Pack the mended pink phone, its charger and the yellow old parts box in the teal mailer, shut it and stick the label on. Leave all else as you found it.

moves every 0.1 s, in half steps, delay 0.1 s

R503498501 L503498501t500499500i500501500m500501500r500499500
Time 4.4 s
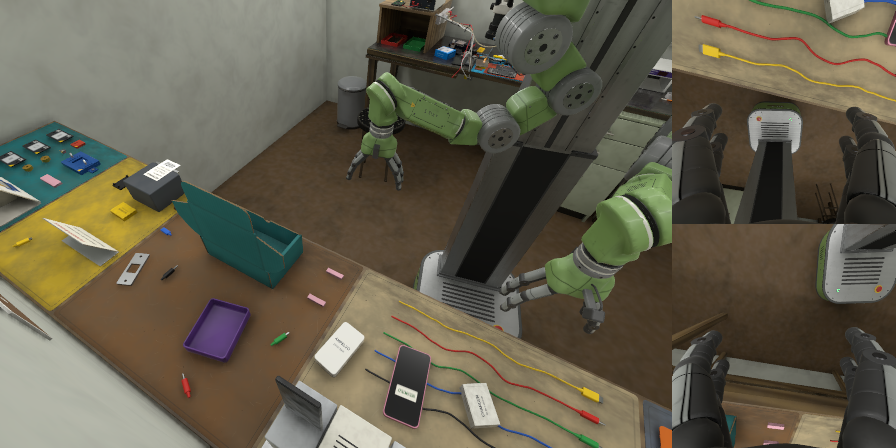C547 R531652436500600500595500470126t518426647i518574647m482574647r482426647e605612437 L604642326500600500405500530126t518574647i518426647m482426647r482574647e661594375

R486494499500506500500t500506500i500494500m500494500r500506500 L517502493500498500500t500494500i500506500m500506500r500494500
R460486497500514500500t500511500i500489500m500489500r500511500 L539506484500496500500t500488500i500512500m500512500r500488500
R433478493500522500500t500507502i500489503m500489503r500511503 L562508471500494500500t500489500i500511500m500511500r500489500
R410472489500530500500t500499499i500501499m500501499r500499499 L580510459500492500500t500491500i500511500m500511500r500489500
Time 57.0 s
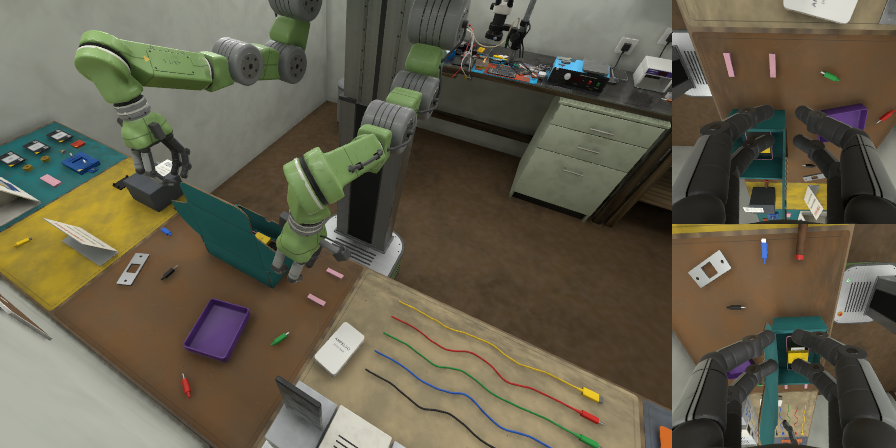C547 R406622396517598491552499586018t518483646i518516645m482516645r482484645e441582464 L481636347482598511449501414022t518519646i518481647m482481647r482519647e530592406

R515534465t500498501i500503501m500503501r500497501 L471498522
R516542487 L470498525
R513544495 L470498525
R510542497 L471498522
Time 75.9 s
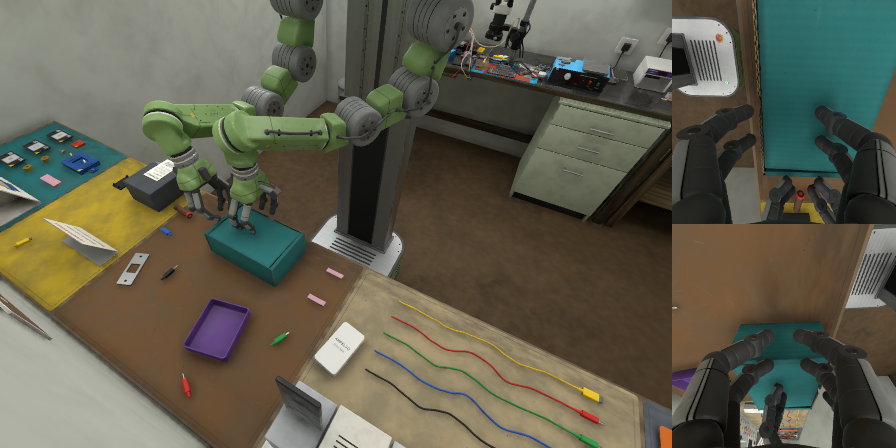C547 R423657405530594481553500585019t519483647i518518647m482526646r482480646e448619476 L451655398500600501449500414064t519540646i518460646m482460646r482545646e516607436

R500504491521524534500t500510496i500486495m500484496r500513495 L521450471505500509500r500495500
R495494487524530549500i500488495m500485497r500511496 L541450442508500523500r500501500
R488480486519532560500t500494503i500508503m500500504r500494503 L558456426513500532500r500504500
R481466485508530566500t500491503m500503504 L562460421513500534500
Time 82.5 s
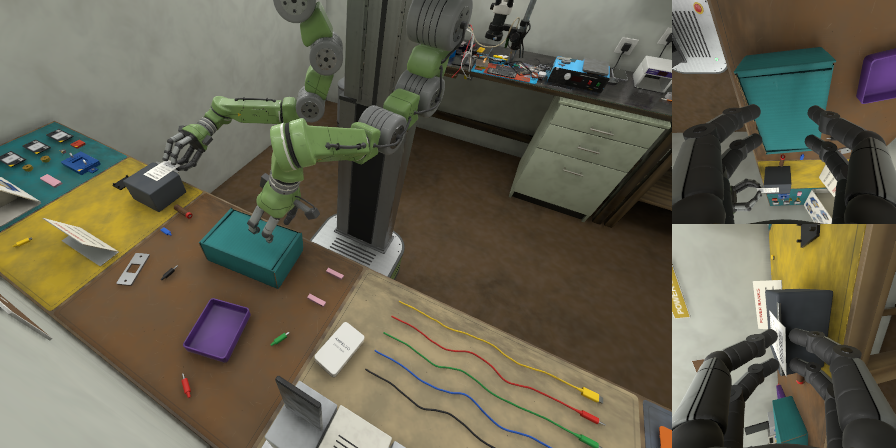C547 R374658460451526417513597522010t519487646i518513647m482513647r482487647e482634512 L465640378471595513449496414045t519530646i518469646m482469647r482531647e530606425

Rt500504500i500494500m500495500r500505500 Lt500493500i500508500m500508500r500492500
Rt500504500i500495500m500495500r500505500 Lt500496499i500506499m500507499r500493499
Rt500504501m500495500r500505500 Lt500499500i500501500m500502500r500498500
Rt500501499i500496498m500497498r500504498 Lt500499500i500502500m500502500r500498500
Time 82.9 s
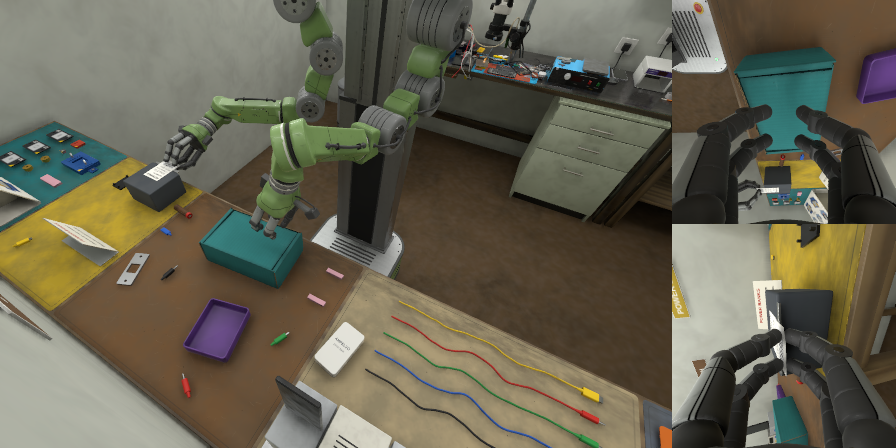C547 R374658460451526417513597522000t519491646i518507647m482508647r482492647e482634512 L465640378471595513449496414023t519520646i518480646m482480646r482520646e530606425

Rt500506497i500488494m500490495r500511495 Lt500494498i500509497m500509497r500491497
Rt500511493i500481489m500483490r500518490 Lt499500500i500500501m500501500r500499500
Rt500513493i500480489m500482490r500520489 Lt500496499i500506498m500506498r500494498
Ri500481490m500483491 Lt500501502i500498502m500497502r500503502
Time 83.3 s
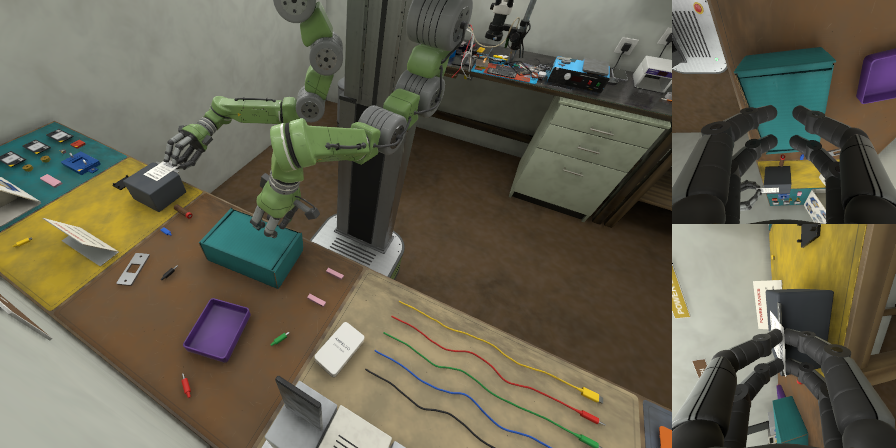C547 R374658460451526417513597522000t519493646i518505646m482505646r482493647e482634512 L465640378471595513449496414015t519516645i518485645m482486645r482514645e530606425

Lt500498500i500505499m500504499r500496499
R505494504 Lt500502501i500497501m500497501r500503501
R506482508t500511495 Li500498501
R510466515
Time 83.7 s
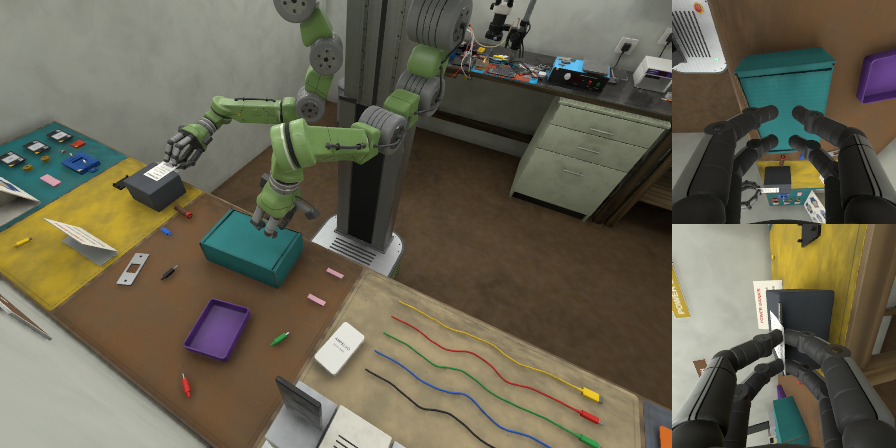C547 R374658460451526417513597522000t519493645i518504646m482505646r482494646e482634512 L465640378471595513449496414013t518516646i518486646m482486645r482513645e530606425

R515452524 Lr500502501
R515448524
R513454520
R517460493491488500500
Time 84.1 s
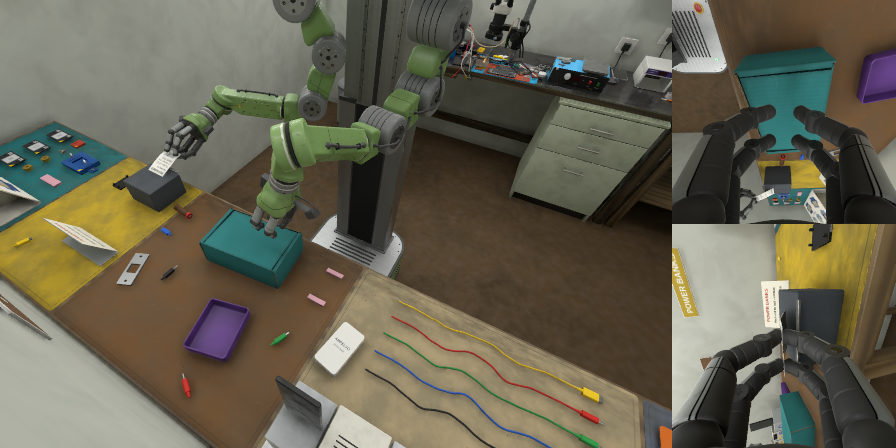C547 R376651463451526417513597523000t519493646i518504646m482505645r482494646e484633511 L465640378471595513449496414018t518517647i518483647m482484646r482517646e530606425

R520460453477468499500
R530460420470450498500
R541458408471440502500
R551458405479438502500
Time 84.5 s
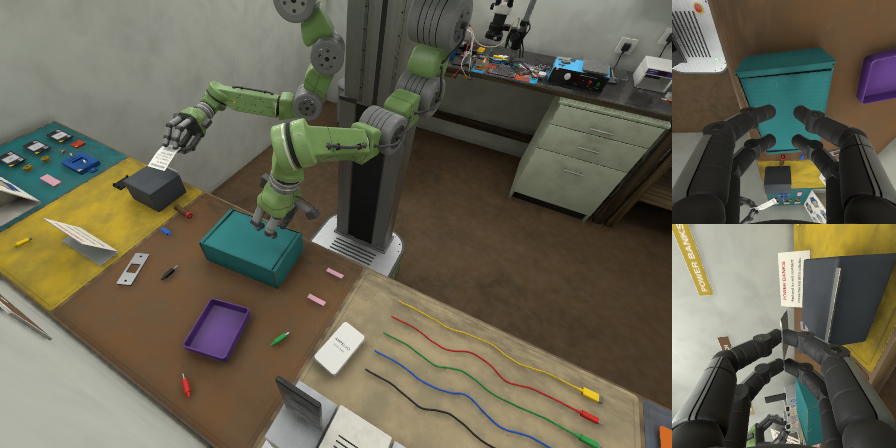C547 R381641455469515406511599512000t519493646i518504646m482505645r482494646e478633512 L465640378471595513449496414018t518517647i518483647m482483646r482517647e530606425

R557462404488438502500
R563466402497440506500
R569472404505442509500
R573478404510444510500
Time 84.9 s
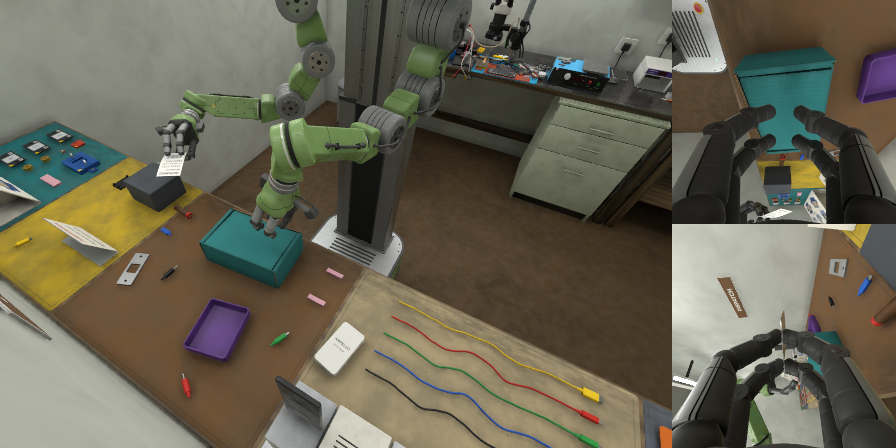C547 R394633435512505401505600506000t519493646i518504646m482505645r482494646e463632510 L465640378471595513449496414018t518517647i518483647m482483646r482517647e530606425

R576482405516444512500t500512494i500483491m500484492
R580488407516444514500
R582494408517444516500
R585502409519446519500
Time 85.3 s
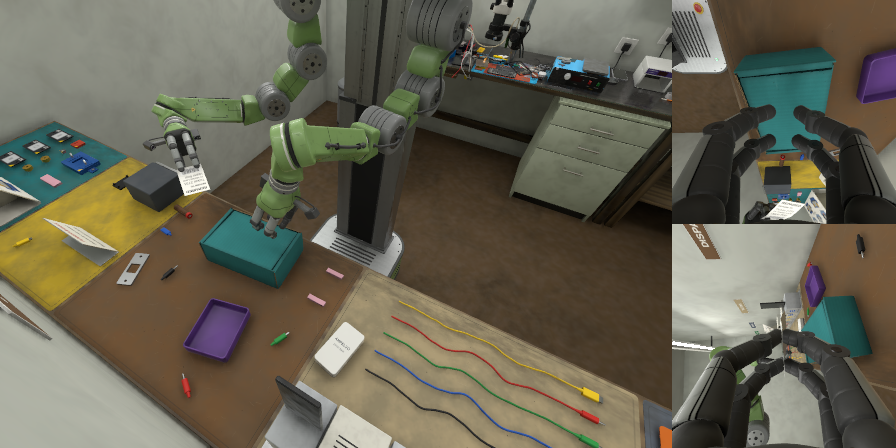C547 R408630417544515412494599514000t519493646i518504646m482505646r482494646e450627501 L465640378471595513449496414018t518517647i518483647m482483646r482517647e530606425

R588506410519448522500
R589510416519448522500
R587516421519452522500
R576518434517460523500
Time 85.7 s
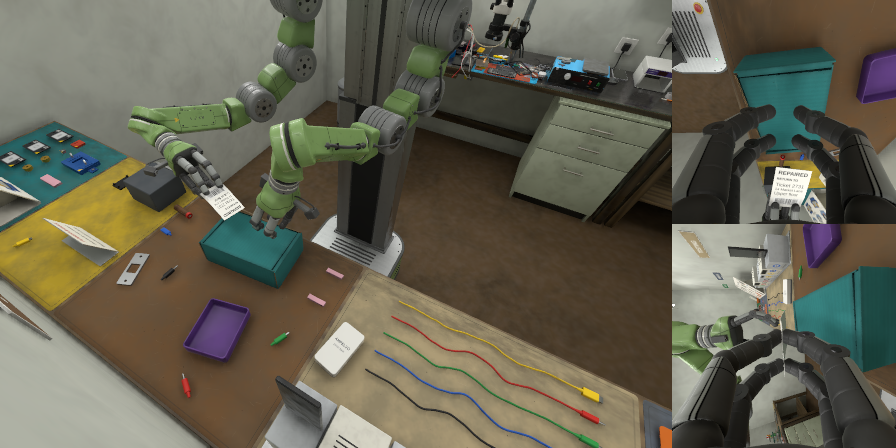C547 R429632397574535442472594520000t519493646i518504646m482505646r482494646e442619483 L465640378471595513449496414018t518517647i518483647m482483646r482517647e530606425

R559516450512470518500
R539510470508480514500
R519502490
hold
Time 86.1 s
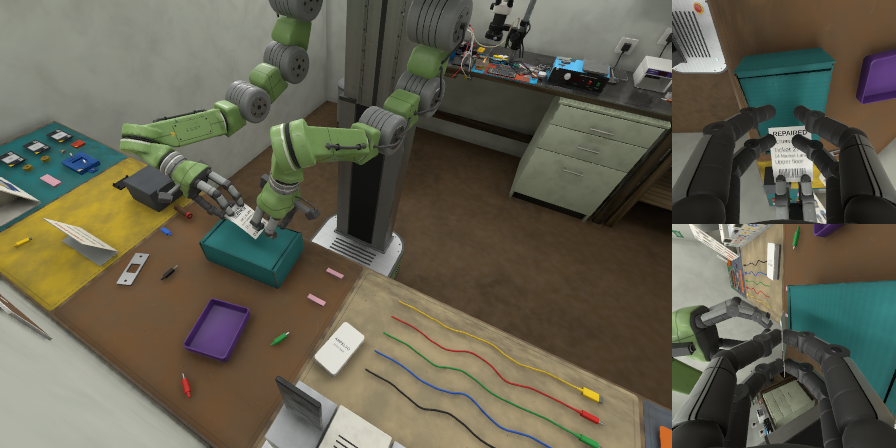C547 R442636386579549464455587520000t519493646i518504646m482505646r482494646e440611469 L465640377471595513449496414018t518517647i518483647m482483646r482517647e530606426

hold
R499498503
hold
hold
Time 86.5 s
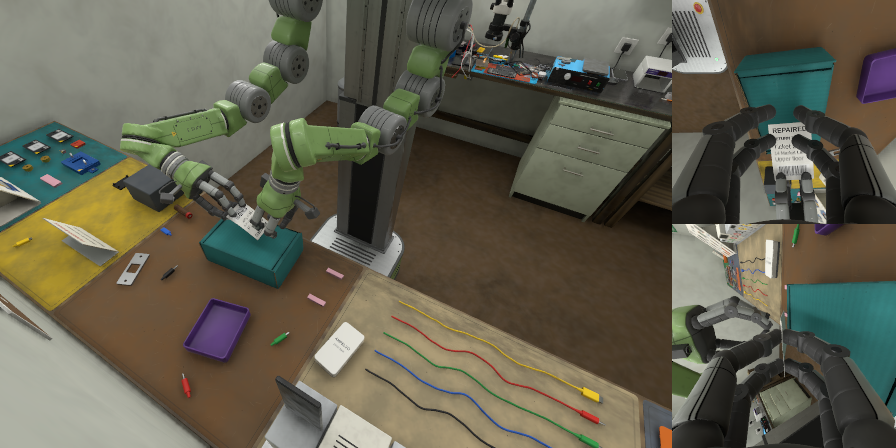C547 R442636386579550465454587520000t519493646i518504646m482505646r482494646e441611469 L465640378471595513449496414018t518517647i518483647m482483646r482517647e530606426

R500500500
R500500500
hold
hold
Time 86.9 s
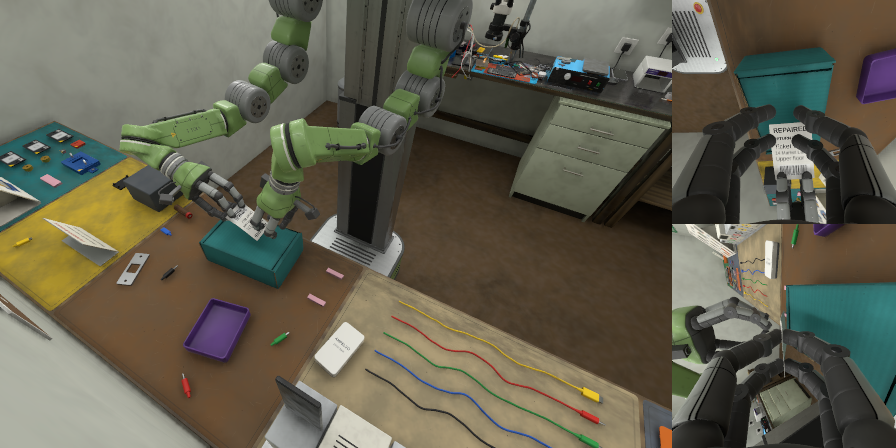C547 R442637386579550465454587520000t519493646i518504646m482505646r482494646e441611469 L465640378471595513449496414018t518517647i518483647m482483646r482517647e530606426

R504518500
R506540499
R507548501
R507542501 L499500503500498500500
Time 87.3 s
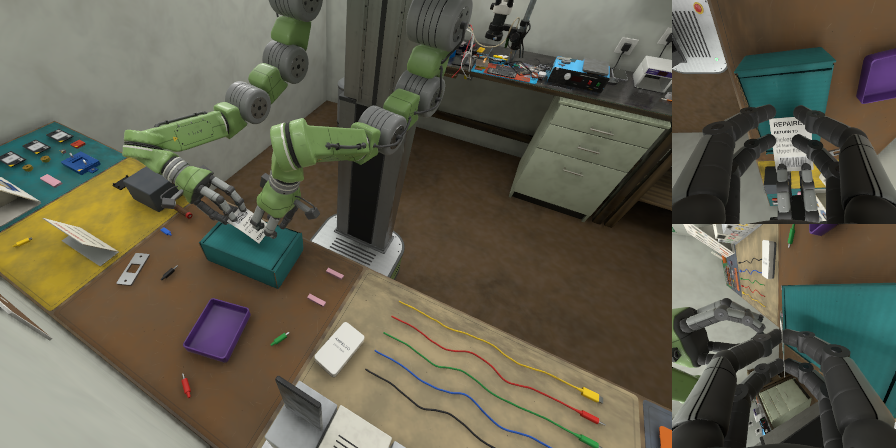C547 R442641386579550465454587520000t519493646i518504646m482505646r482494646e441612469 L465640378471595513449496414018t518517647i518483647m482483646r482517647e530606426

R505528502 L480510509500492500500
R502516504 L459522517500488500500
R497512504t500513493 L448532521500486500500
R496514505501500502500 L448536521498486501500
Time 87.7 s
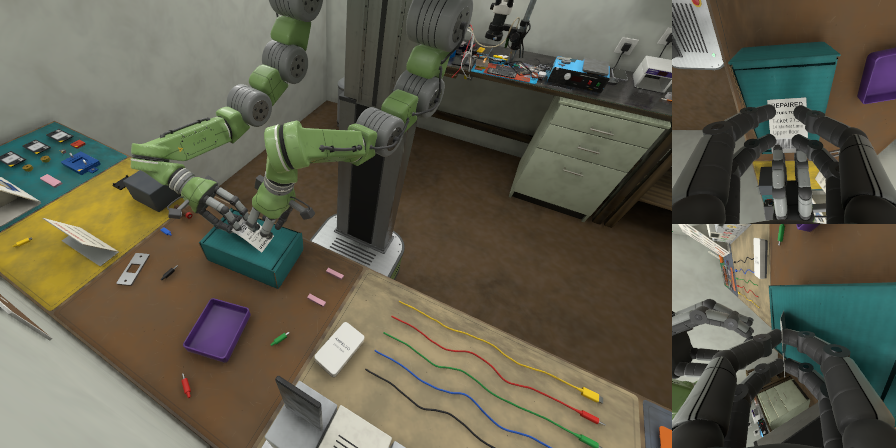C547 R443648386579550465454587520000t519493646i518504646m482505646r482494646e441614469 L461642379471595512453497412018t518517647i518483647m482483646r482517647e528608426

R494516506502500504500 L465538514498490501500
R494514506503500505500 L482536509
R496510505503500505500e499508498 L496528505e498506501
R499508503503500505500e499506498 L501520502e501504502
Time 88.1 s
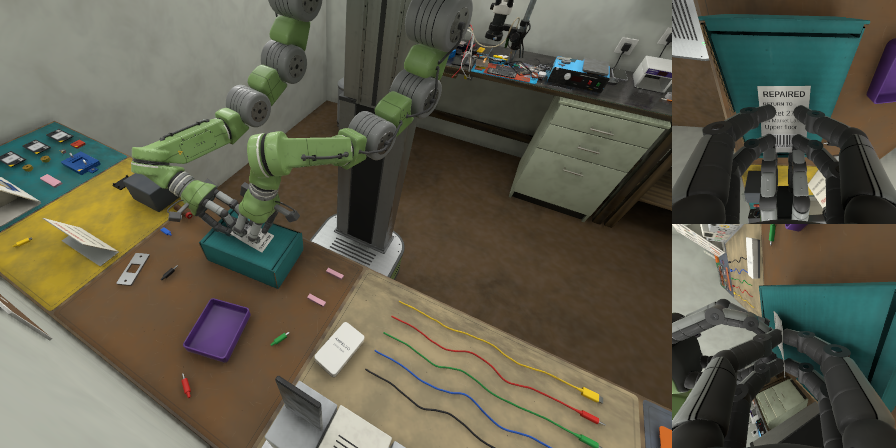C547 R441651386578552465453586521000t519493646i518504646m482505646r482494646e441614469 L452651382471595509459496409018t518517647i518483647m482483646r482517647e525612428

L503516501
R501500502499500503500 L503514501
L503512501
L503512501
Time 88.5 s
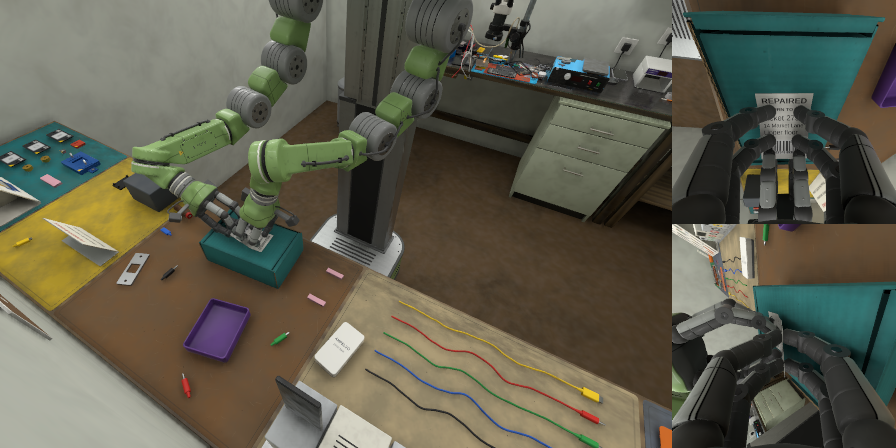C547 R441652387577554466450584522000t519493646i518504646m482505646r482494646e441615469 L452654382470595509459496409018t518517647i518483646m482483646r482517647e525612428

hold
Li500499501
Rt500510496i500487494m500488495r500514493
R503496501t500503498i500495498m500496498r500505498
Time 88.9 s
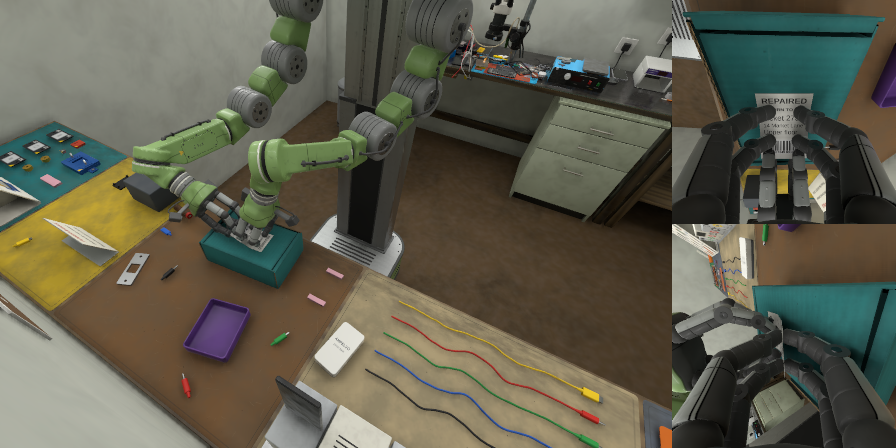C547 R441653387577554466450584522000t519493646i518504646m482505646r482494646e441615469 L452654382470595509459496409018t518517646i518483646m482483646r482517647e525612428

Rt500499500i500501500m500501500r500499500 Lt500500501
Rt500499500i500501500m500501500r500499500
R502498499t500498500i500502500m500502500r500498500
R502496499t500498500i500503500m500502500r500498500
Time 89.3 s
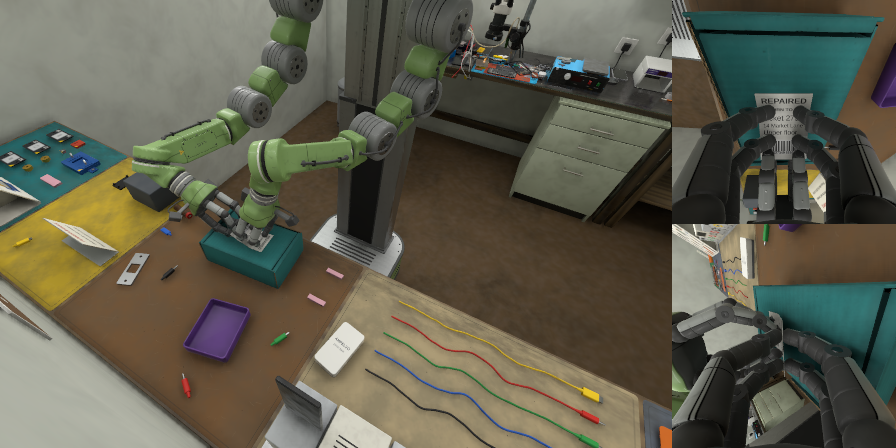C547 R441652387577554466450584522000t519491646i518505646m482507646r482492647e441615469 L452654382470595509459495409018t518517647i518483646m482483646r482517647e525612428

Rt500494500i500508500m500506500r500494500
R503496501t500493500i500512500m500508500r500492500
R501496502i500512500 Li500500502
R500496500i500510500m500505501
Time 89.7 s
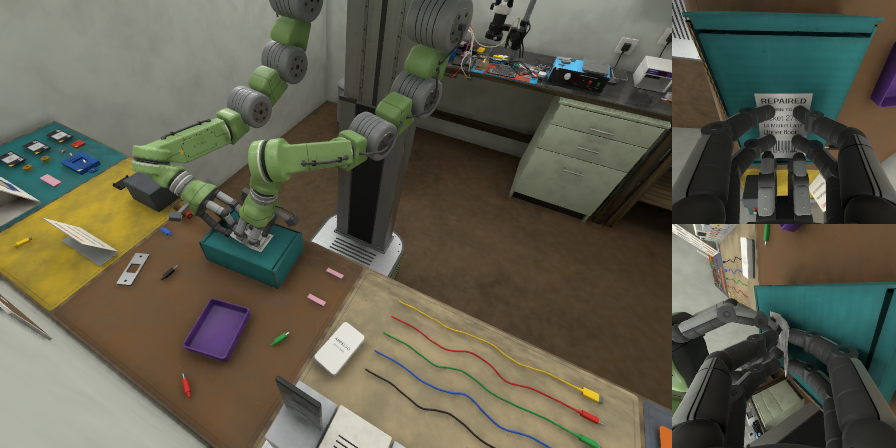C547 R441652387577554466450584522010t519486646i518512646m482512646r482487647e441615469 L452654382470595508459495409018t518516647i518483646m482483646r482517647e525612428

Rt500499501i500509500 Lt501501500
R498500501i500508500
hold
Ri500507501
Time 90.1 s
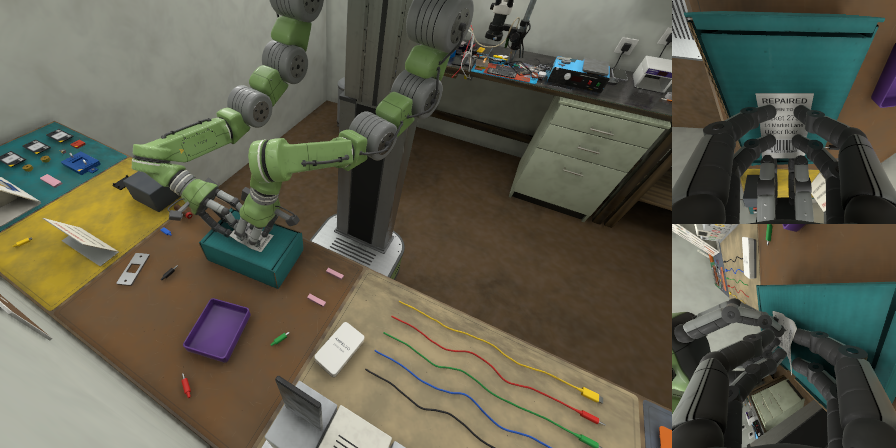C547 R442651387577554466450584521018t519483647i518517646m482517647r482483647e441615468 L452654382470595509459496409017t519517647i518484647m482483646r482517647e525612428

R496502502
R493502504 Li500498502
R489502506i500507502 Li500498501
R488502507 Lt500499499i500497501
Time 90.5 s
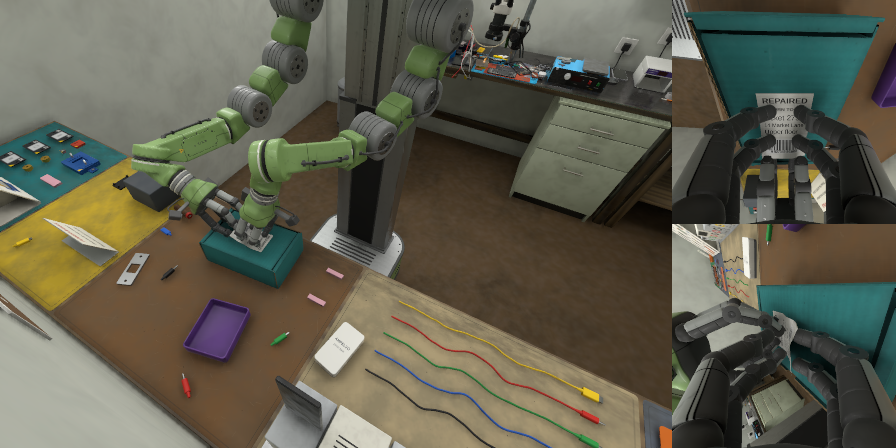C547 R441651387577554466450584521018t519483647i518517646m482517647r482483647e441615468 L452654382470595509459496409017t519517647i518484647m482483646r482517647e525612428

R486502508i500506501
R483502507i500506501 Lt499499500
R481502508i500506501
R482502509 Li500495503
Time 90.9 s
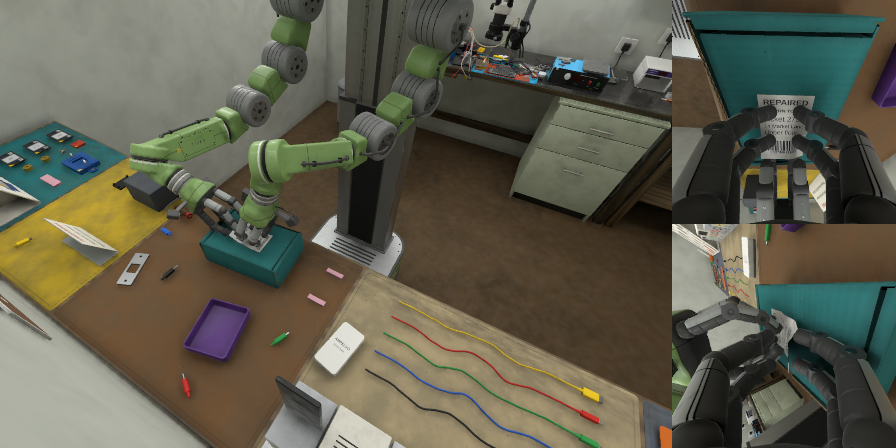C547 R439651387577554466450584521018t519483647i518517647m482517647r482483647e440614469 L452654382470595509459496409015t519516646i518485646m482483646r482517647e525612428

R483500511 Lt500501501
R470494516502502499500 Lt500502501i500494503
R456488524502506499500i500505501
R453482530500518500500 Li500493503
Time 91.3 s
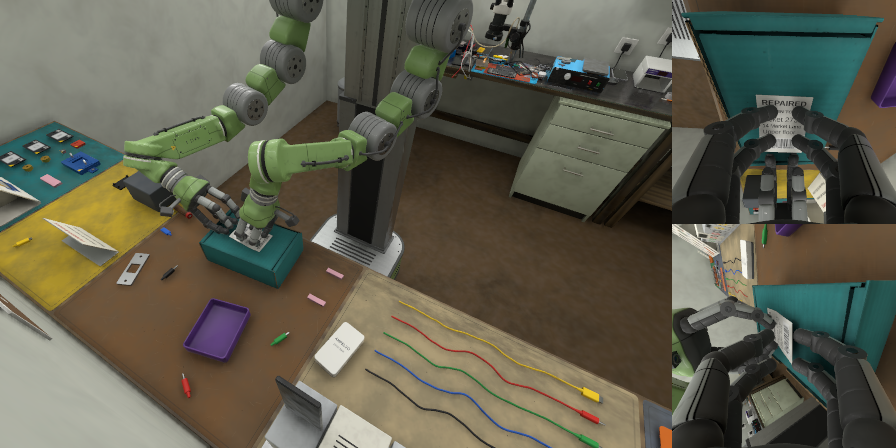C547 R436651389577554466450584522019t519483647i518518647m482517647r482483647e437613469 L452654382470595509459495409014t518516646i518485646m482483646r482517647e525612428

R455478535500530500500i500497500 Lt501503501i500492503
R458474541500538500500i500495499
R458472541500540500500 Li500492503
R459474538500540500500e523532551 Li500491503e502502499
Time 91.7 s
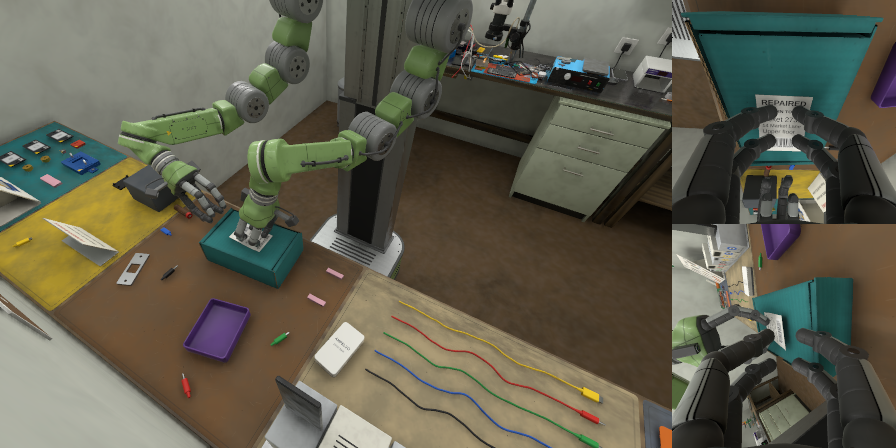C547 R424646396568554451455584531021t519483647i518520647m482517647r482483647e438617479 L452654382470595508459495409015t518516646i518485646m482483646r482517647e525612428

R460474535500538500500 Lt500503501
R468480529500532500500
R476484519500522500500 Lt500504501i500490504
R490492510499512498500
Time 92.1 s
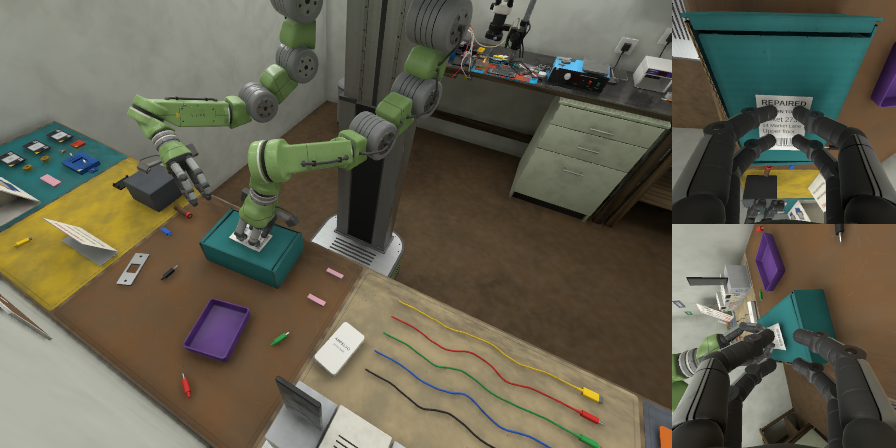C547 R415641403552555434465584542019t519483647i518517647m482517647r482483647e443622489 L452654382470595508459495409015t518516646i518485646m482483646r482517647e525612428

Li500489504
hold
Li500488504
hold
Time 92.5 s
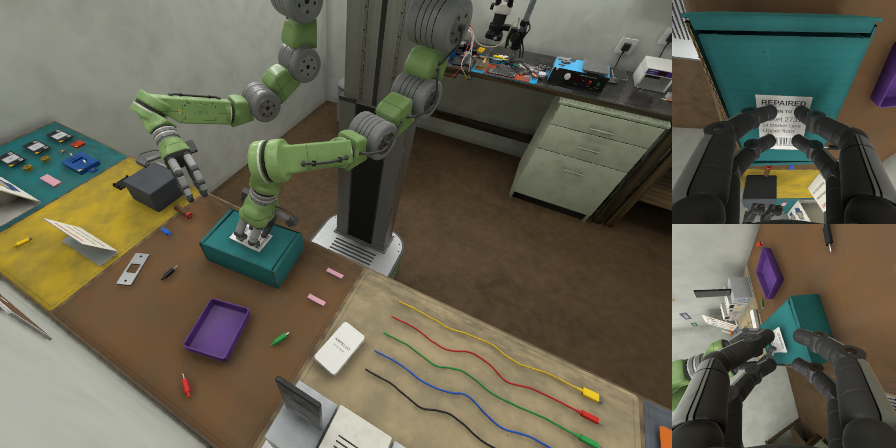C547 R413640405549554432468584544019t519483647i518517647m482517647r482483647e444623490 L452654382470595508459495409017t518518647i518485646m482483646r482517647e525612428

hold
R503500501 Lt501501501i500487504
R504500500
hold
Li500486503
Lt500501500
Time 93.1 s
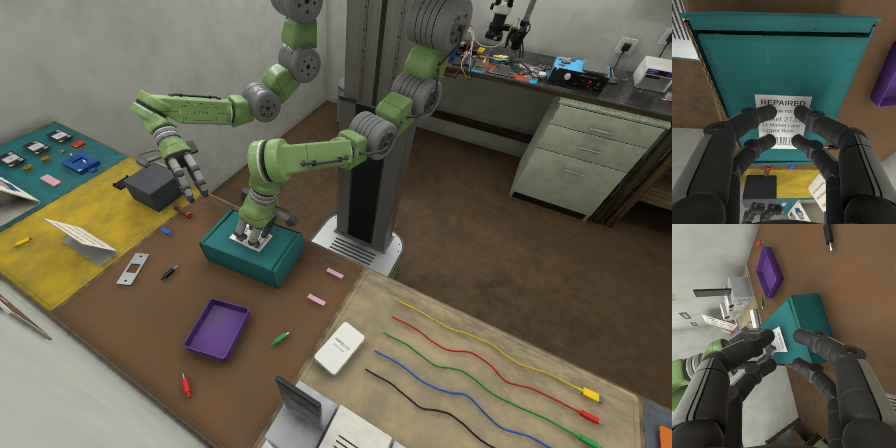C547 R414640405549554432468584544019t519483647i518517647m482517647r482483647e445623491 L452654382470595508459495409018t519518647i518483646m482483646r482517647e525612428

hold
L503498501500500500500t500501500
L503498501
Lt500499500
Li500495502
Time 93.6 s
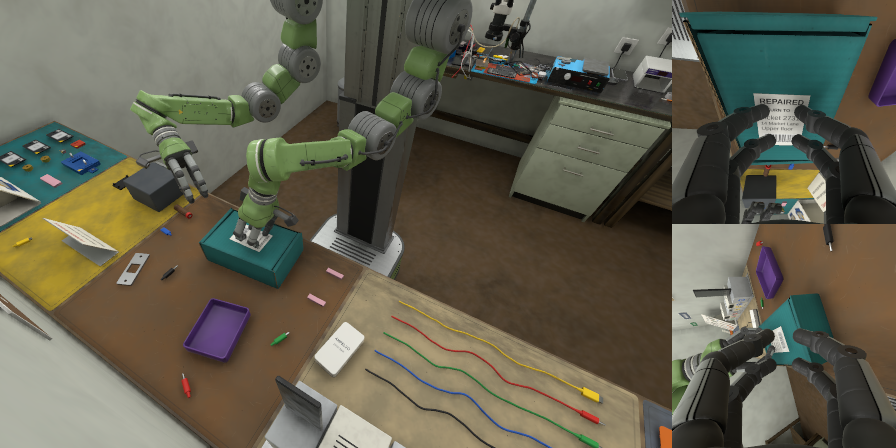C547 R413640404549554432468584544019t519483647i518517647m482517647r482483647e445623491 L452653381471595508459495409026t519518647i518476648m482483646r482517647e525612428

Li500497502
L503498501i500498501
Li500499501
Li500501500
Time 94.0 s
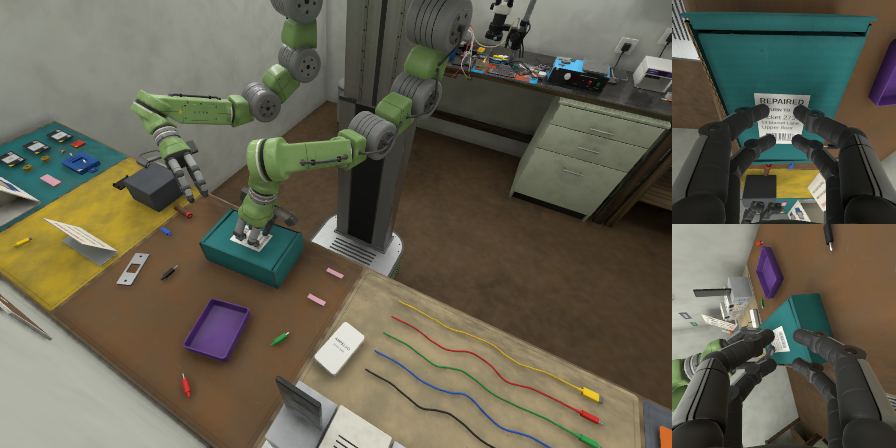C547 R414640405549554432468584544019t519483647i518517647m482517647r482483647e445623491 L452653381471595508459495409024t519517647i518476649m482483646r482517647e525612428

Li500502500
Lt500502500i500502499m500498501r500502500
L505508504i500503498
L506516506503500501500i500503498m500498500
L506506506i500503499
L502492504
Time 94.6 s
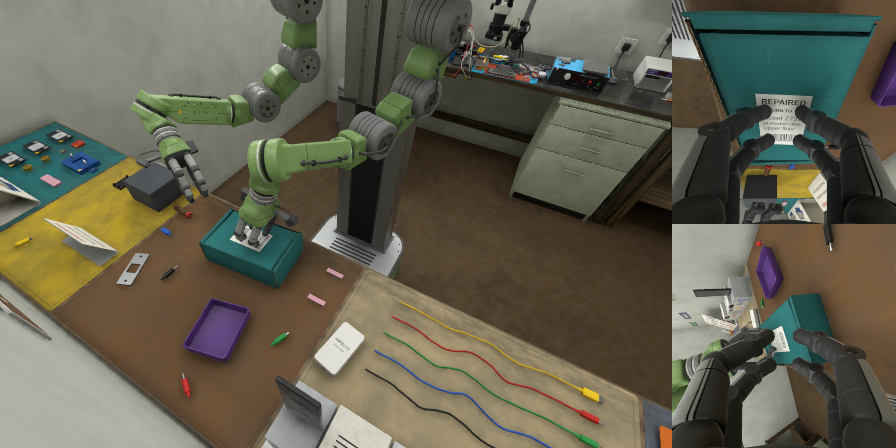C547 R414640405549554432468584544019t519483647i518517647m482517647r482483647e445623491 L452654382470595509459496409023t519519647i518480646m482482647r482519647e525612428

L489484506i500501500
L476484511
L470494516
L471506518
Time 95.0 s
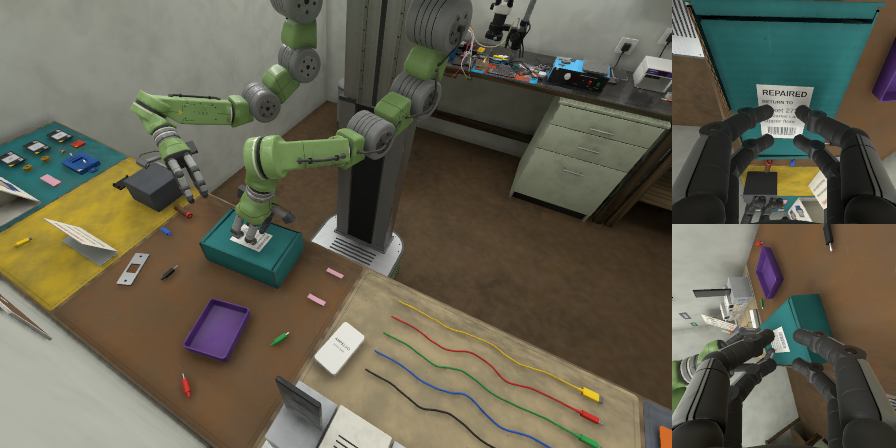C547 R413640404549554432468584544019t519483647i518517647m482517647r482483647e445623491 L449652383470595510459497409022t519519647i518481647m482481646r482519647e523611428

L482516512
L494520506
L503516501
hold
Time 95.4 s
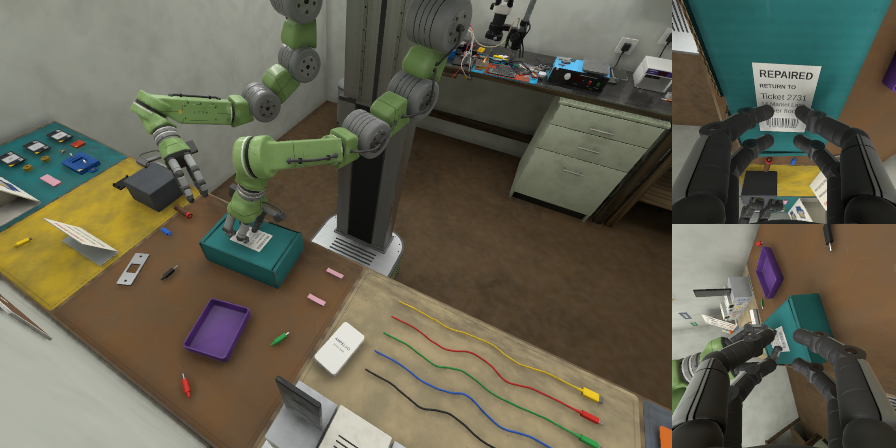C547 R413640405549554432468584544019t519483647i518517647m482517647r482483647e445623491 L445654385470595509459496409021t519519646i518481646m482481646r482519647e521611428

L503502501i500500501
L501490502
L490484507
L480482513
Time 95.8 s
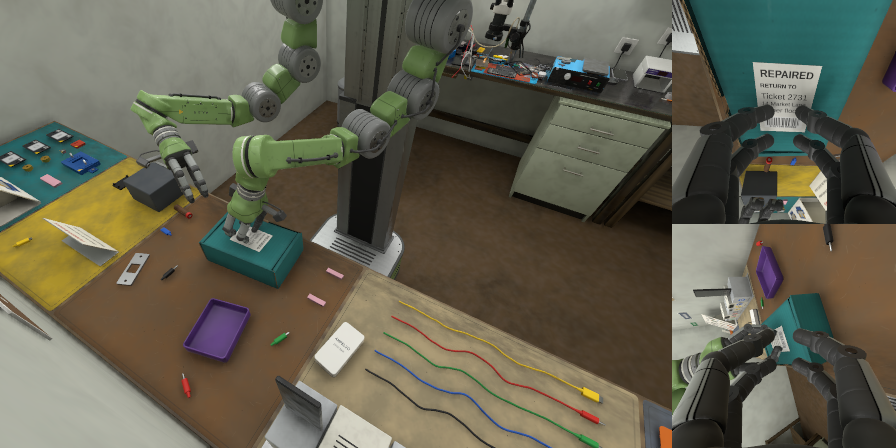C547 R413640404549554432469584544019t519483647i518517647m482517647r482483647e445623491 L445653386471595509459496409021t519519647i518481647m482481646r482519647e521611428

L474494519
L474506519
L482516512
L495522503
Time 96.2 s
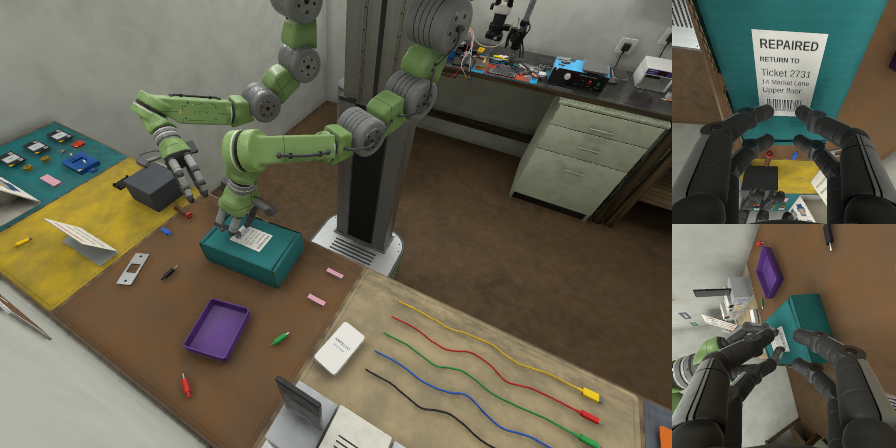C547 R414640405549554432468584544019t519483647i518517647m482517647r482483647e445623491 L439652389471595509459496409022t519519647i518481647m482481646r482519647e517609429

L502516499
hold
hold
hold
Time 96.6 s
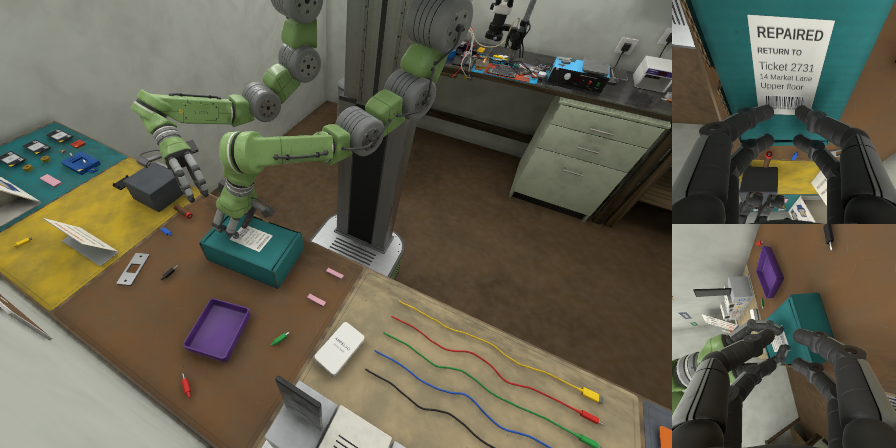C547 R414640405549554432468584544019t519483647i518517647m482517647r482483647e445623491 L438654389470595509459496409021t519519646i518481646m482481646r482519647e517609429

Rt500496500i500504500m500505500r500495500 L504492500t499506500i500494501m500495500r500505500
Rt500490500i500510500m500510500r500490500 L512470501t499514500i500487500m500489500r500511500
Rt500485500i500515500m500515500r500485500 L537450501t500518500i500481500m500485500r500515500
Rt500483500i500517500m500517500r500483500 L569448502t500514500m500485500r500515500
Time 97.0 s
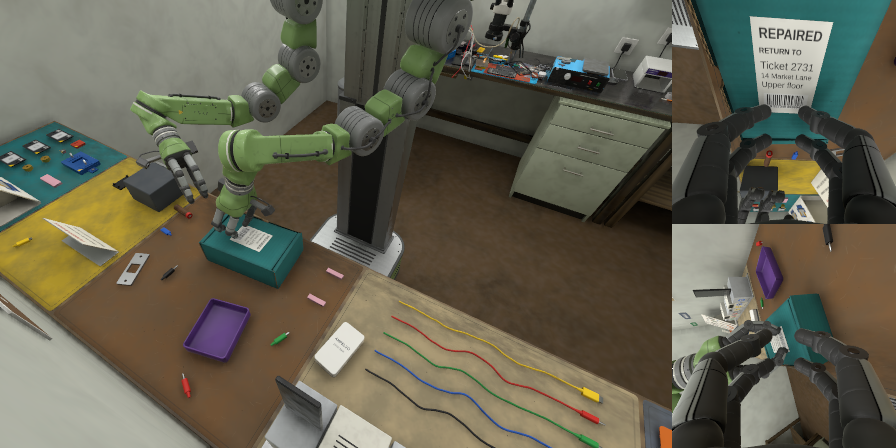C547 R413640404549554432469584544027t519478647i518521647m482521647r482479647e445623490 L438651389471595509459496409033t518525647i518476647m482477646r482523647e517609429

L589456505t500507500
R504496503501500502500 L595462504t500502500i500497500m500495500
R503498501 L596466501
L593468500
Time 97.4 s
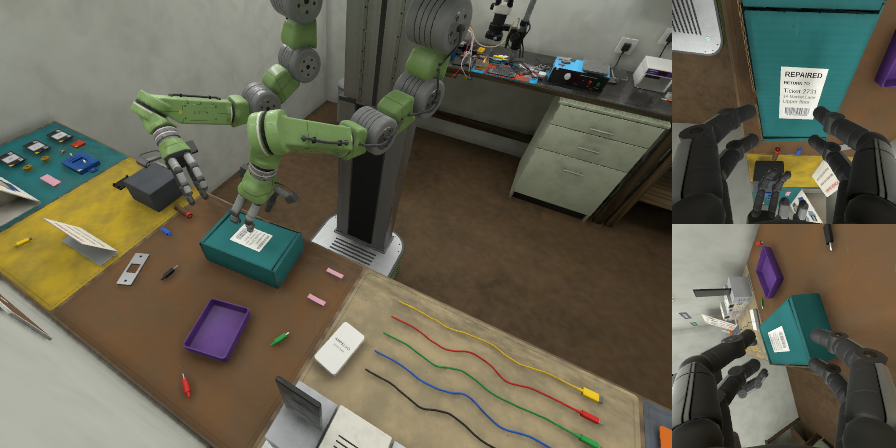C547 R414640405549554432468584544059t519462647i518537647m482537647r482463647e445623491 L454642389470595509459495409060t518538647i518462647m482463646r482538647e527610432

L591468501
L587468501
L572474502
L551482502
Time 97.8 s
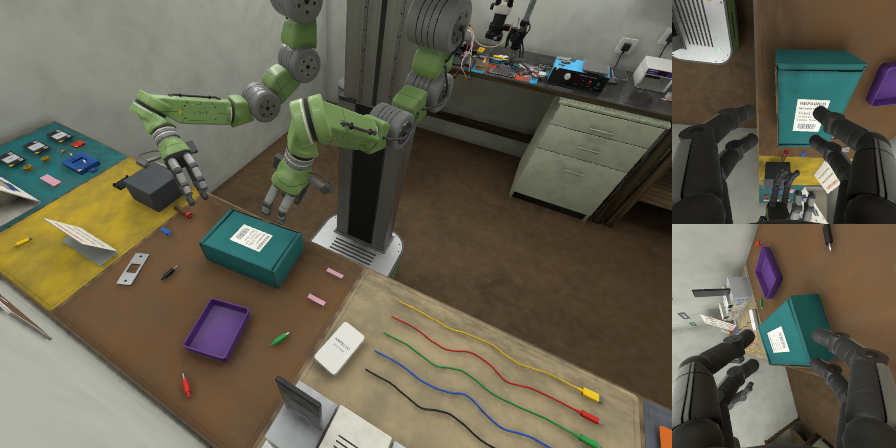C547 R413640404549555432468584544060t519462647i518538647m482538647r482462647e445623490 L473635389469595509459495409060t518538647i518462647m482462646r482538647e538609436

L528490501
hold
hold
L501500502
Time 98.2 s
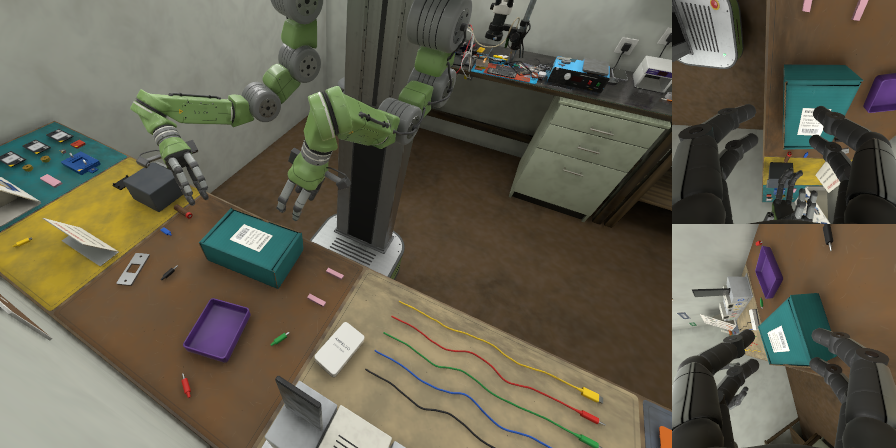C547 R414640405549555432468584544060t519462647i518538647m482538647r482462647e445623490 L479633390470595509459496409060t518538647i518462647m482462646r482538647e541607438

hold
hold
hold
hold
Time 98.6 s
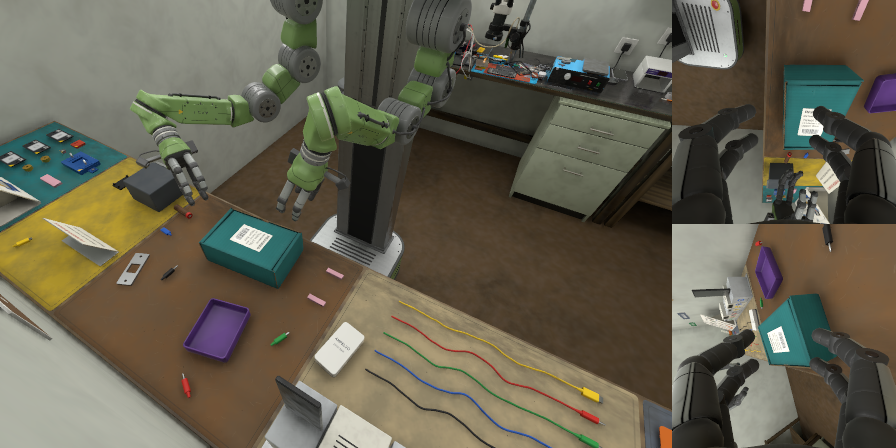C547 R413640404549555432468584544060t519462647i518538647m482538647r482462647e445623490 L479633390470595509459496409060t518538647i518462647m482462646r482538647e541607438

hold
hold
hold
hold
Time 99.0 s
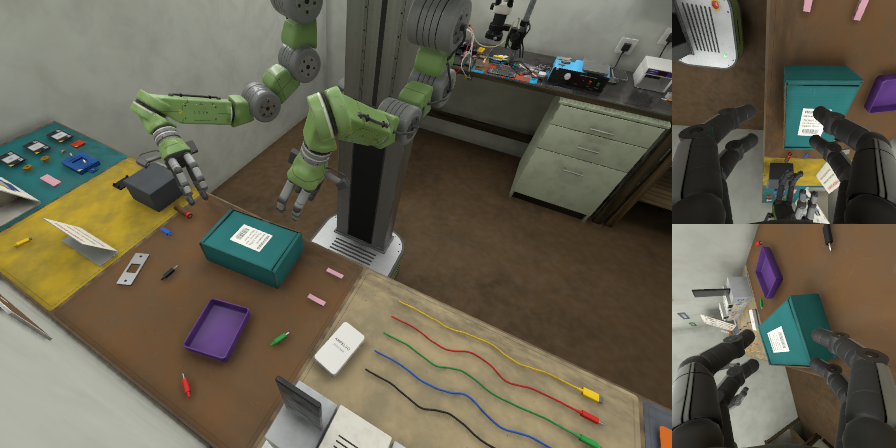C547 R413640404549555432468584544060t519462647i518538647m482538647r482462647e445623490 L479633390470595510459496409060t518538647i518462647m482462646r482538647e541607438

hold
hold
hold
hold
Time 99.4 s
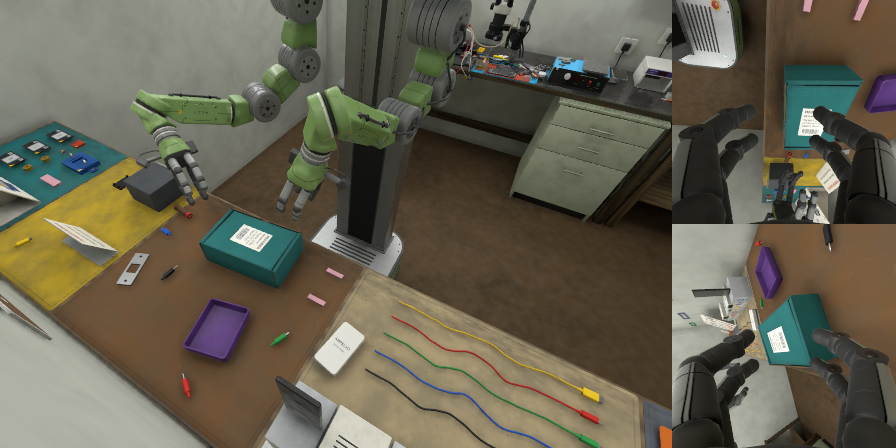C547 R413640404549555432468584544060t519462647i518538647m482538647r482462647e445623490 L479633390470595510459496409060t518538647i518462647m482462646r482538647e541607438

done
